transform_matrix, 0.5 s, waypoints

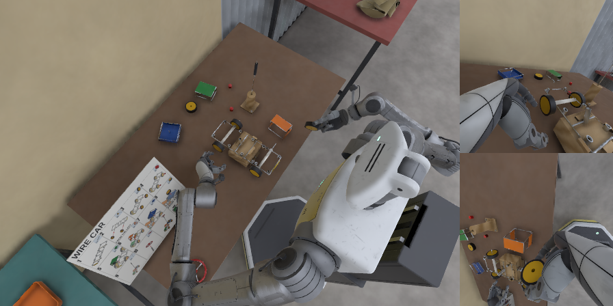R 261 -321 181, 61 78 -13, 5 -20 -98, 35, tips 13 14 134, 16 81 135, 7 49 67, -11 46 60. L 517 2 70, -10 -76 -64, -99 13 0, 39, tips 12 -13 134, 16 -89 135, 7 -47 80, -11 -43 72. Base. Camera 236 330 1204, 21 -31 -93, -81 -58 1
right matrix: 0.789 0.047 0.612 0.261 -0.594 -0.195 0.780 -0.321 0.156 -0.980 -0.126 0.181; gripper: 0.035; thumb: 0.013 0.014 0.134; index: 0.016 0.081 0.135; middle: 0.007 0.049 0.067; ring: -0.011 0.046 0.060
left matrix: -0.085 -0.991 -0.101 0.517 -0.639 0.132 -0.758 0.002 0.765 0.000 -0.644 0.070; gripper: 0.039; thumb: 0.012 -0.013 0.134; index: 0.016 -0.089 0.135; middle: 0.007 -0.047 0.080; ring: -0.011 -0.043 0.072
base: 0.000 0.000 0.000

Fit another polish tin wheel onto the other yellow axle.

right matrix: 0.780 -0.249 0.574 0.268 -0.588 0.022 0.809 -0.256 -0.214 -0.968 -0.129 0.162; gripper: 0.019; thumb: 0.013 0.040 0.129; index: 0.019 0.055 0.129; middle: 0.007 0.049 0.068
left matrix: -0.085 -0.991 -0.101 0.517 -0.638 0.132 -0.759 0.002 0.765 0.000 -0.643 0.070; thumb: 0.013 -0.013 0.134; ring: -0.011 -0.044 0.071
